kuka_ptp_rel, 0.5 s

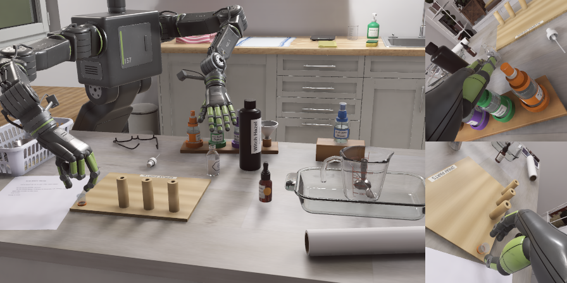R joints 83 72 -90 42 126 -64 -63, 487 -628 62, 0 0 -100, 92 40 0, 32, tips 15 23 125, 24 70 126, 7 71 125, -10 40 66, -21 39 59. L joints 99 6 -115 85 64 -29 51, 520 -135 53, 10 -11 -99, -63 77 -15, 29, tips 56 -104 74, 27 -143 97, 5 -153 102, -17 -145 97, -40 -122 85. Torso joints 426. Base. Camera 1344 -1300 512, -55 77 -32, 82 57 -3

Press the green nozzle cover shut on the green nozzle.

R: PTP_REL {A1 -0.10, A2 -0.46, A3 0.02, A4 -0.76, A5 0.12, A6 -0.19, A7 -0.25}
R: GRIP(32.4)
L: PTP_REL {A1 -1.54, A2 -0.22, A3 -0.18, A4 -0.81, A5 -1.55, A6 0.37, A7 0.41}
L: GRIP(29.2)
L: SET_middle({middle_x -1.0, middle_y -0.6, middle_z -0.2})
